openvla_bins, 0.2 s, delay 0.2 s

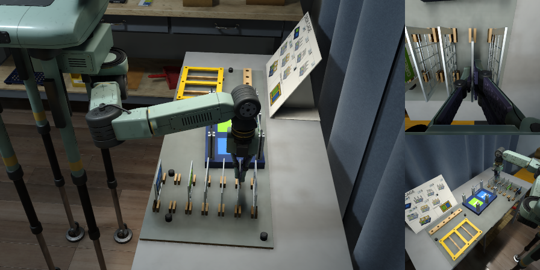R 108 109 1192, 0 78 62, 100 5 -6, 2. Base. Camera 1767, 0 -78 -62

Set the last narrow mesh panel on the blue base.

128 127 128 128 128 128 0 128 128 128
